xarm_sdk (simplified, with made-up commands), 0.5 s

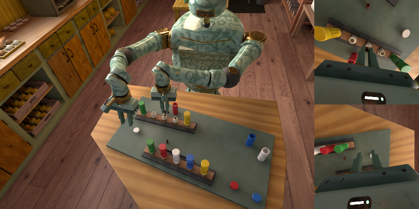R 682 -243 177, 17 -1 -98, -7 -100 0, 28. L 526 -124 103, 16 3 -99, 13 -99 -1, 10. Base. Camera 1092 89 808, -62 -27 -74, -29 95 -11
right.set_servo_cartesian([682.4, -242.8, 177.3, 179.9, -10.0, -3.8])
right.set_gripper_position(213)
left.set_servo_cartesian([526.4, -124.4, 102.6, -179.6, -9.6, 7.4])
left.set_gripper_position(79)
base.move(0.0, 0.0, 0.0)

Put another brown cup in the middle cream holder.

right.set_servo_cartesian([682.6, -242.2, 177.3, 179.9, -10.0, -3.8])
left.set_servo_cartesian([525.1, -130.4, 90.9, -180.0, -9.7, 6.3])
left.set_gripper_position(59)
base.move(-0.1, -0.1, 0.0)
